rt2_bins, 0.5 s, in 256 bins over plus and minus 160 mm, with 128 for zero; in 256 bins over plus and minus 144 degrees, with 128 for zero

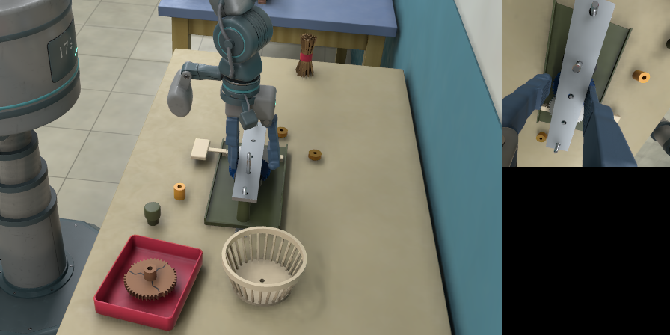R 551 -211 58, 1 0 -100, -100 -3 -1, 57. Camera 656 -1173 771, -7 80 -60, 99 12 5

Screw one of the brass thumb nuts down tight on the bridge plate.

0 139 163 170 128 130 136 123
